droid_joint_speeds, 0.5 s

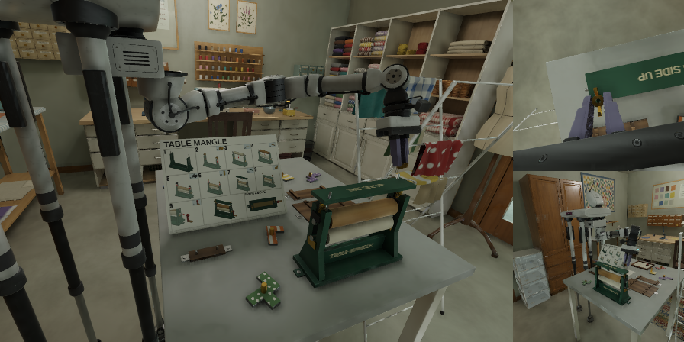R joints -11 100 85 66 71 80 33, 818 -332 284, 0 -38 -93, -100 -1 1, 16. Torso joints 687. Base. Camera 211 -761 500, 36 85 -39, 93 -37 6

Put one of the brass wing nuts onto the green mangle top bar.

[-0.03, -0.05, 0.01, 0.05, 0.03, -0.08, -0.01, 1.00, 0.000, 0.000, 0.000, 0.000]
